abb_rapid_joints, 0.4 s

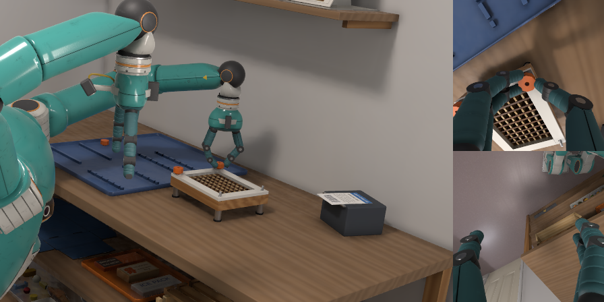R joints 67 142 2 108 -32 108 122, 292 -329 270, 0 0 -100, 0 100 0, 126, tips 0 -75 146, 12 74 147, -12 74 147. L joints 125 73 -73 76 -79 103 31, 601 302 83, -1 0 -100, 100 -4 -1, 14, tips 0 16 144, 12 -15 146, -12 -16 146. Torso joints 307. Base. Camera 177 -1576 637, 22 94 -26, 97 -20 11
T_ROB_R: MoveAbsJ [67.1,142.5,1.9,108.1,-31.6,108.4,121.9], vmax, fine, tool0;
T_ROB_R: g_MoveTo 126.1;
T_ROB_R: Set_thumb [0.0,-74.9,145.6];
T_ROB_R: Set_index [11.5,73.6,146.7];
T_ROB_R: Set_middle [-11.5,73.6,146.7];
T_ROB_L: MoveAbsJ [125.3,72.5,-73.0,75.5,-79.5,103.1,30.7], vmax, fine, tool0;
T_ROB_L: g_MoveTo 14.3;
T_ROB_L: Set_thumb [0.0,16.3,144.3];
T_ROB_L: Set_index [11.5,-14.7,146.0];
T_ROB_L: Set_middle [-11.5,-15.6,146.1];
Set_torso [307.5];
Set_base [0.0,0.0,0.0];

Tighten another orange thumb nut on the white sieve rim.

T_ROB_R: MoveAbsJ [67.3,142.4,1.8,108.2,-31.6,108.5,121.9], vmax, fine, tool0;
T_ROB_L: MoveAbsJ [124.4,72.3,-71.3,76.3,-80.4,103.7,-18.7], vmax, fine, tool0;
T_ROB_L: g_MoveTo 0.5;
T_ROB_L: Set_thumb [0.0,-14.2,126.8];
T_ROB_L: Set_index [11.5,9.2,134.5];
T_ROB_L: Set_middle [-11.5,9.4,134.0];
Set_base [-0.2,-0.1,0.0];
